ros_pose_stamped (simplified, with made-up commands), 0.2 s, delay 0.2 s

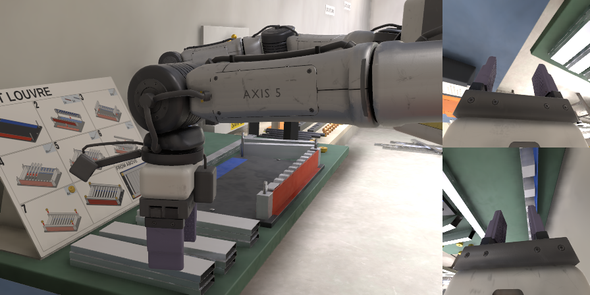R 476 -710 108, 0 1 -100, 84 -54 -1, 41. L 616 232 126, 0 0 -100, -36 -93 0, 66. Base. Camera 694 758 365, -24 -94 -23, -97 24 2
right_pose: {position: {x: 0.4762, y: -0.7104, z: 0.1080}, orientation: {x: -0.877, y: -0.481, z: -0.001, w: 0.005}}
right_gripper: {position: 0.0406}
left_pose: {position: {x: 0.6159, y: 0.2317, z: 0.1262}, orientation: {x: -0.983, y: 0.184, z: 0.002, w: 0.001}}
left_gripper: {position: 0.0660}
base: {forward: 0.0000, left: 0.0000, turn_left: 0.000}

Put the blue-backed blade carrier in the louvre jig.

right_pose: {position: {x: 0.4875, y: -0.7479, z: 0.0907}, orientation: {x: -0.879, y: -0.477, z: 0.000, w: 0.001}}
left_pose: {position: {x: 0.6155, y: 0.2323, z: 0.1260}, orientation: {x: -0.983, y: 0.184, z: 0.002, w: 0.001}}
base: {forward: 0.0000, left: 0.0001, turn_left: 0.000}
